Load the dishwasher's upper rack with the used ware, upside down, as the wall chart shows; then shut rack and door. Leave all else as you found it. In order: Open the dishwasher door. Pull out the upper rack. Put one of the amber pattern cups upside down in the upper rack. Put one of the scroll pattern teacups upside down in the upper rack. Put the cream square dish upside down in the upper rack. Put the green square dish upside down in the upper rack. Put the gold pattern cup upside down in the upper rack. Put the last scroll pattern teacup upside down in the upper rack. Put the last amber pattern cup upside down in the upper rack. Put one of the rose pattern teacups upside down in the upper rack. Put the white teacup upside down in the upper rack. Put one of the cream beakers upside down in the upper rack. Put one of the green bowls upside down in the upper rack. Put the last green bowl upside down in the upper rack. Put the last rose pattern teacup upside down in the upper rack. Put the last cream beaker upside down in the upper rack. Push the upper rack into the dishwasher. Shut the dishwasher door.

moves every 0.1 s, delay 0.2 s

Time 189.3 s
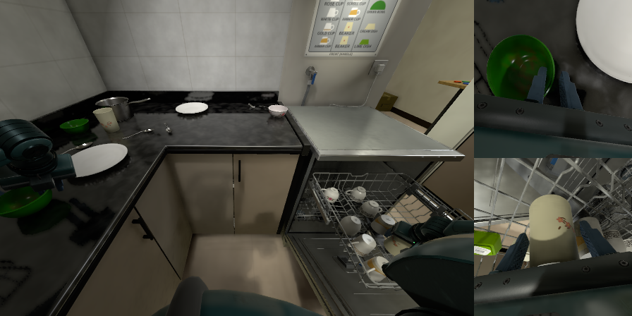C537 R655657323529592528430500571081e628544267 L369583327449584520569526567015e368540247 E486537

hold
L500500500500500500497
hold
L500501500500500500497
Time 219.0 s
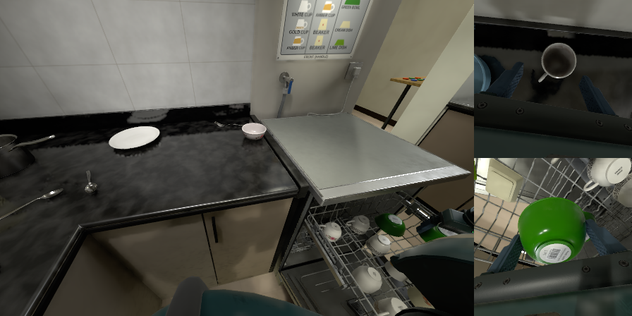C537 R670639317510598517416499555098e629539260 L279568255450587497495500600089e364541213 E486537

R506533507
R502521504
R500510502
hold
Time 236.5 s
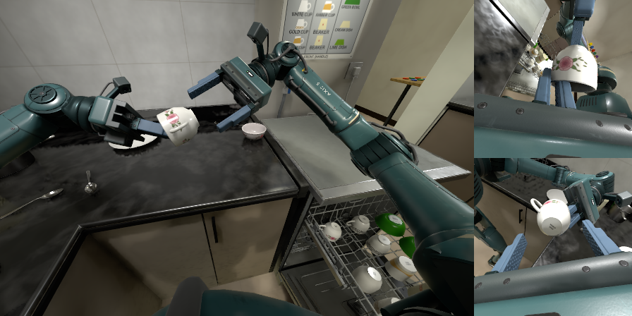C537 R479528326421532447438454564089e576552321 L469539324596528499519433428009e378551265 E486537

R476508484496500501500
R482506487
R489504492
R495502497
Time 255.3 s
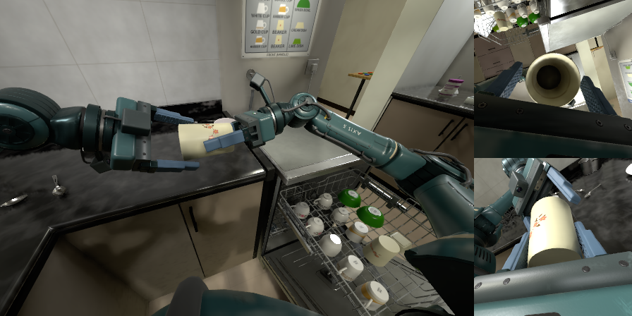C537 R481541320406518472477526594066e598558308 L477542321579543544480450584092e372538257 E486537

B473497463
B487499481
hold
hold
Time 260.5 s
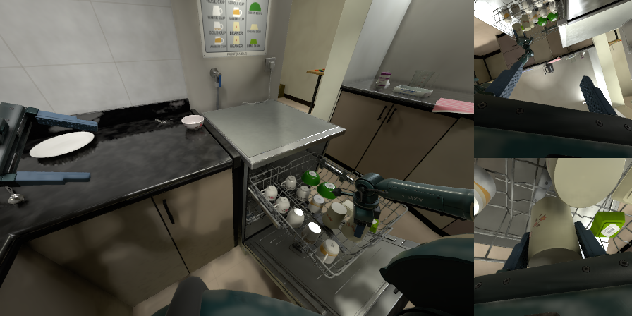C537 R614646333518598490552500586066e623554277 L433540311578543545480450584092e363542222 E486537

R501519500
R500514501
R500511499500500500514
R500506500
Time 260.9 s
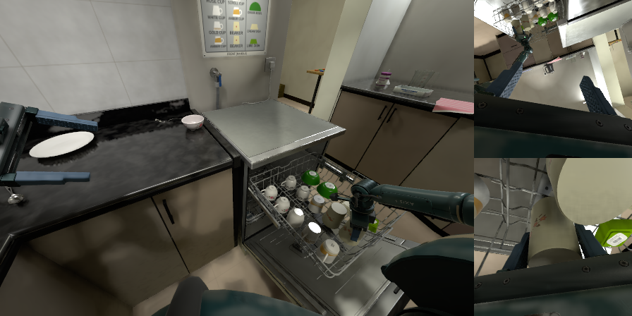C537 R614655333518598489552500586066e621557280 L433540311578543545480450584092e363542222 E486537

hold
hold
R499497500
R498490501
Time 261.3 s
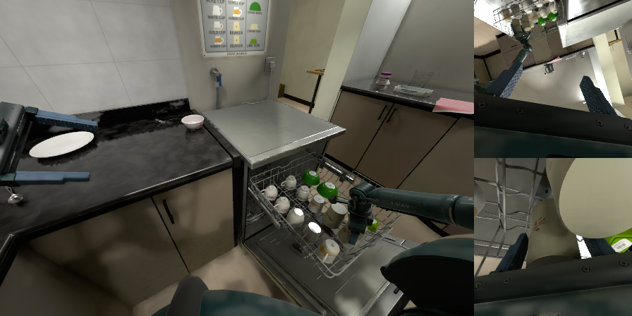C537 R614657333518598489552500586080e621558281 L433540311578543545480450584092e363542222 E486537

R497480502
R495470503
R493465504
R494468504
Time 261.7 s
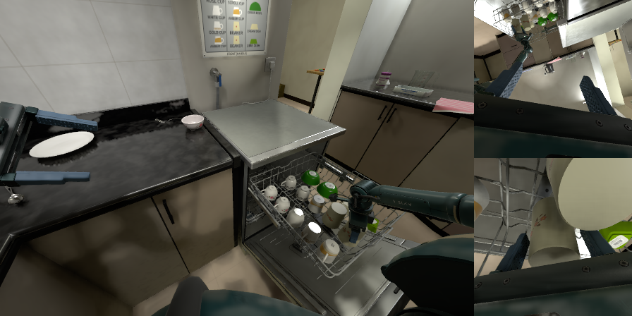C537 R612649334518598490551500586080e622555279 L433540311578543545480450584092e363542222 E486537

R495475503
R497487502
R499495501
hold
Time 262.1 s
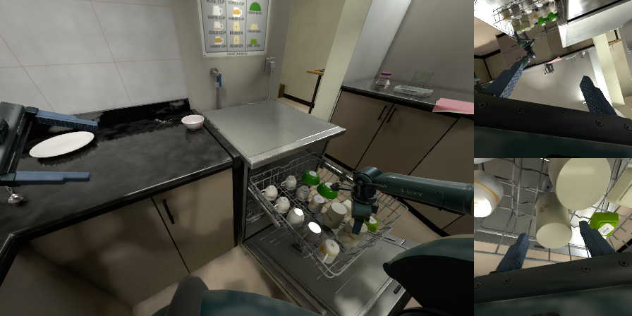C537 R610639335518598490551500586080e623551277 L433540311578543545480450584092e363542222 E486537

hold
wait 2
R500502500
hold
hold
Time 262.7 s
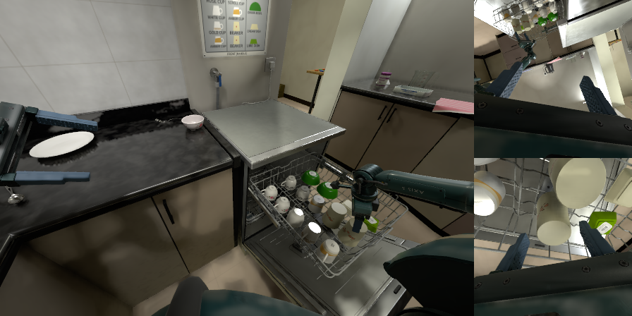C537 R610639335518598489551500586080e623551277 L433540311578543545480450584092e363542222 E486537

hold
R503492496503498501496
R505484492506495501500
R507481489510492502496
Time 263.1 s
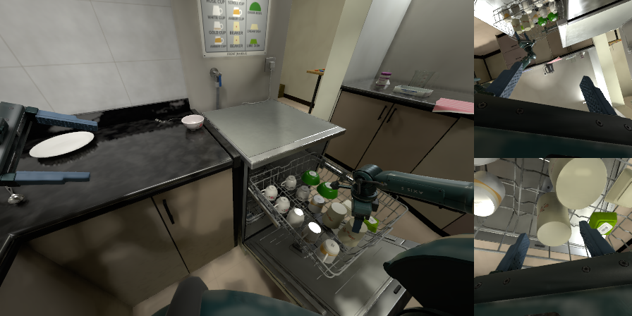C537 R611638334517598491551499586076e624550276 L433540311578543545480450584092e363542222 E486537

R508484489513490503500
R509486487514488504496
R508488486515488504500
R508489485515488503496
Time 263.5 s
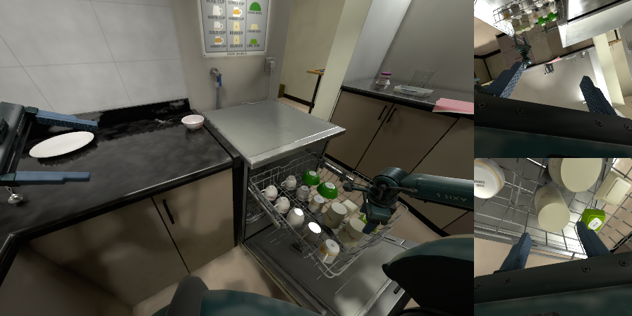C537 R614631329514598511538485591068e628537263 L433540311578543545480450584092e363542222 E486537

R508490484515488503500
R509491484515488504496
R509492484515488504500
R508494483515488504496
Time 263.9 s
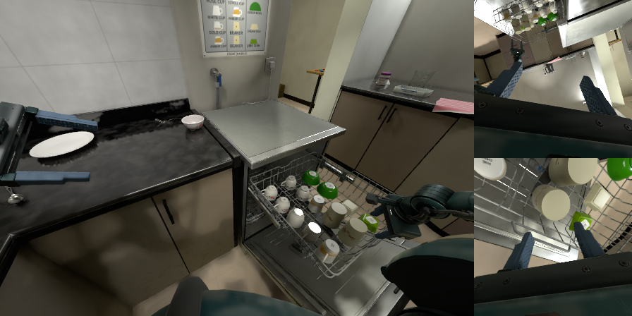C537 R618626323505594534523466591060e628524250 L433540311578543545480450584092e363542222 E486537

R507496482515488504500
R508497483515488503496
R509498484515488503500
R508500483515488504496e497491517
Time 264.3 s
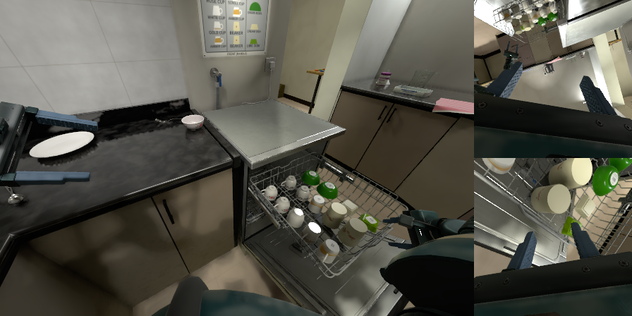C537 R621624315493584554510447584052e625515244 L433540311578543545480450584092e363542222 E486537

R507504483515487504500
R505509486515488504496
R502514490515488504500
R499517497515488504496
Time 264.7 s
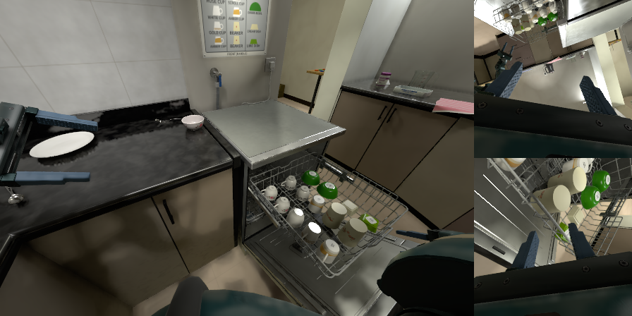C537 R624626308478570568499430571044e626516249 L433540311578543545480450584092e363542222 E486537

R496519503515488503500
R493521507513490503496
R492520510509493502500
R492513514505497501496
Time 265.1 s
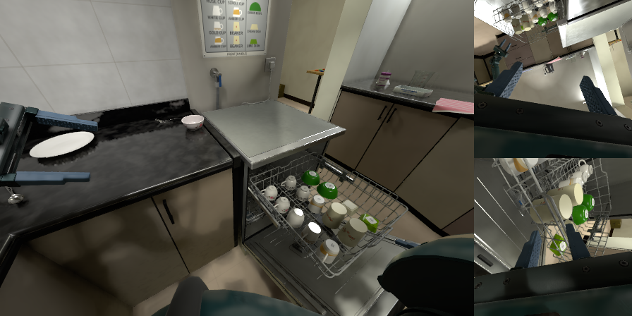C537 R623634308463553576492416554036e629532257 L433540311578543545480450584092e363542222 E486537

R491504515
R492500515501500500496
R493500514501500500500
R491500517501501500496
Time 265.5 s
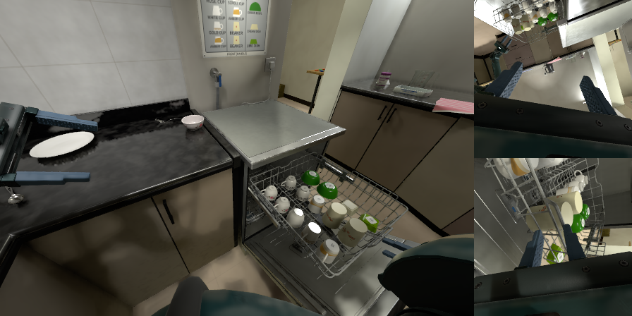C537 R620638314460549578491414550028e629537260 L433540311578543545480450584092e363542222 E486537

R487501523501501500500
R484502529501500499496
R481502534502500500500
R478503539502501500496
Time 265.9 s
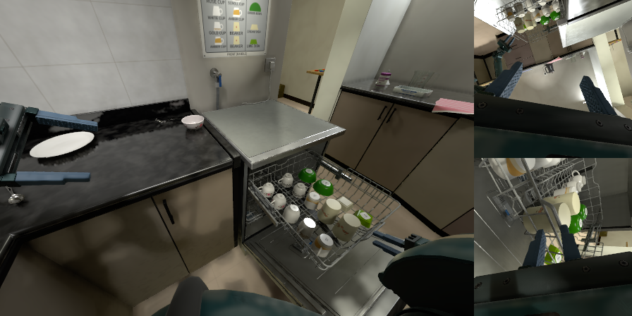C536 R615637322461547579491413548021e629538261 L433540311578543545480450584092e363542222 E486537

R476503542502501499500
R475502544502501499496
R475502544502501500500
R475503543501501500496
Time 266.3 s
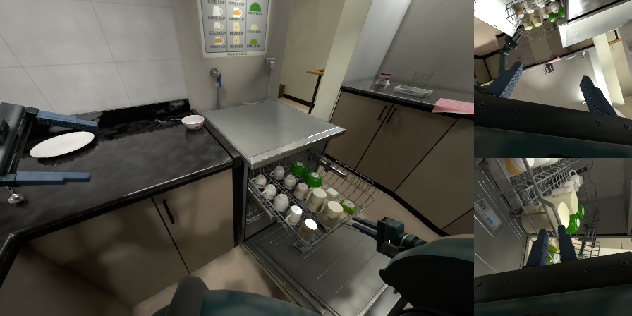C536 R606637340462544582491411544014e628543266 L433540311578543545480450584092e363542222 E486537

R474503543501501499500
R475504543501500499497
R474504543502500499500
R475506542502501499497e487518525
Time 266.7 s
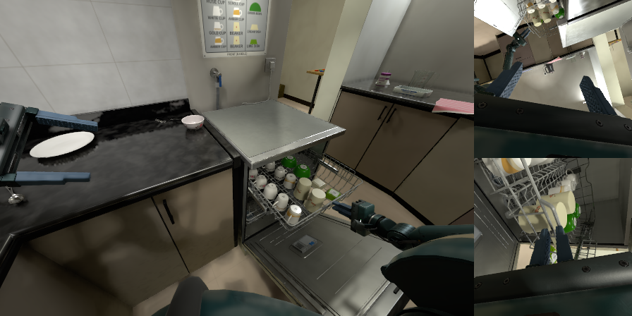C536 R596636358463541584491409541007e625550273 L433540311578543545480450584092e363542222 E486537

R475505543e484517529
R475503544502500500500e482517528
R476499543503501500500
R474498545503501500500
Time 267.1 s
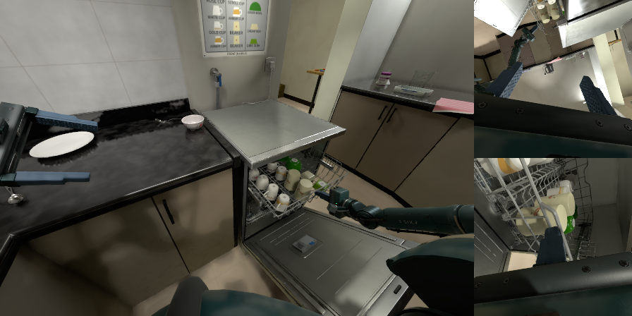C537 R586638375464539585491408539000e619558283 L433540311578543545480450584092e363542222 E486537

R475499544503501500500
R476499542503501500500
R477499540502501500500
R479499537502501500500
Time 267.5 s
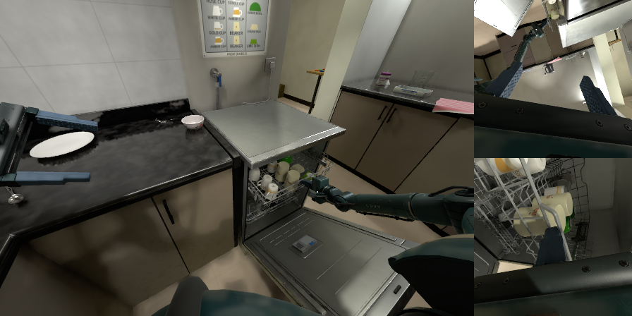C536 R575638394466536587491407535000e609566294 L433540311578543545480450584092e363542222 E486537

R482500533502501500500
R484500528502501500500
R486500524
R488500520501500500500
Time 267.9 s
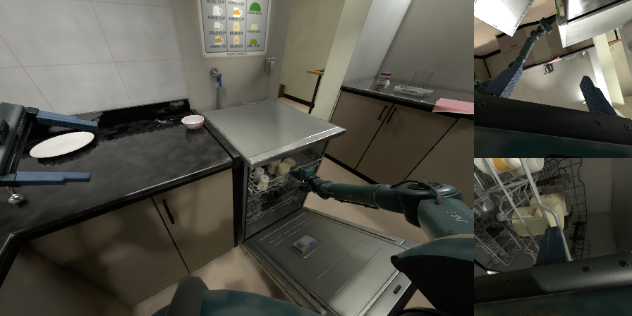C537 R567638409467534588491406533000e598571303 L433540311578543545480450584092e363542222 E486537

R490500517
R493500513501500500500
R495501510
R497501506
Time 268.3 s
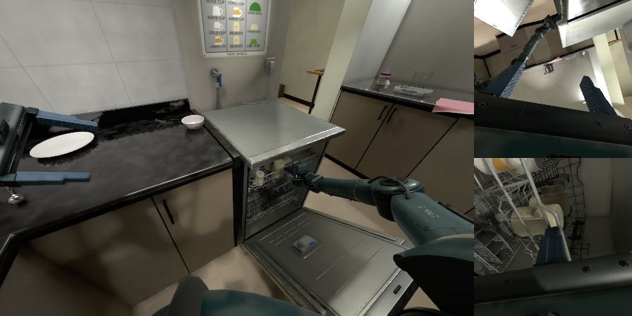C537 R563637416467533589491406532000e589573309 L433540311578543545480450584092e363542222 E486537

hold
hold
hold
hold
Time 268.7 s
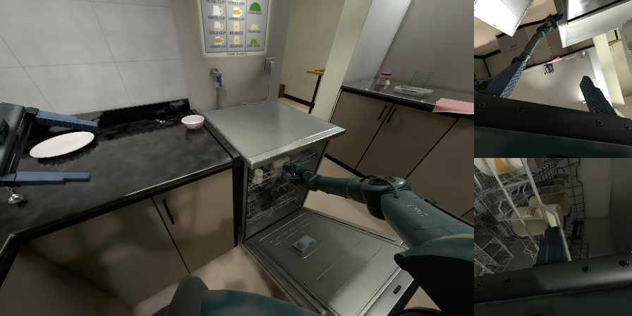C537 R562638418467532589491405531000e586574310 L433540311578543545480450584092e363542222 E486537

R507500488
R513500476
R520500464
R522500456
R524501451500500499500e540486470
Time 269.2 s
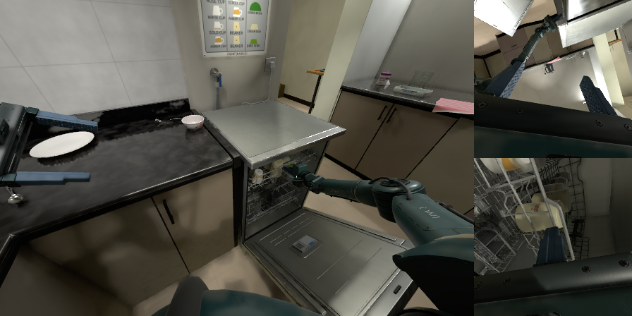C537 R566638411467533589491405531000e597572303 L433540311578543545480450584092e363542222 E486537

R523502449
R523504449499500498500
R523504449498501497500
R522504449497502497500
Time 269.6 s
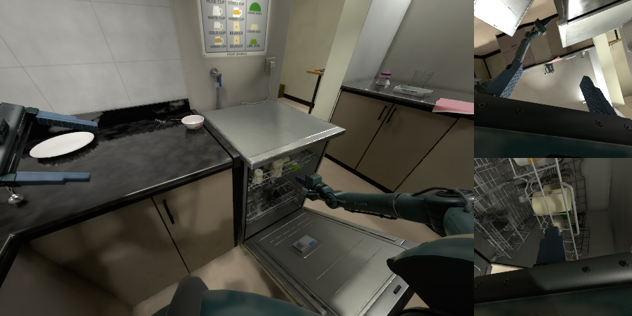C537 R576639390468533589490406532000e613566290 L433540311578543545480450584092e363542222 E486537

R522505448497502497500
R522507448497501497500
R522508449497501497500
R521508449497501497500
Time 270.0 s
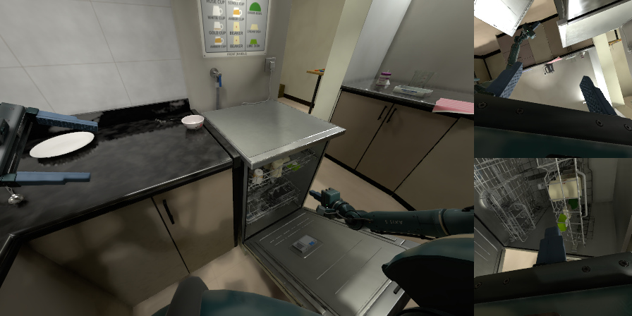C537 R586641368473539588487408536000e622558278 L433540311578543545480450584092e363542222 E486537

R521508449497502496500
R521509448497502496500
R521510449496502497500
R520510449496501497500
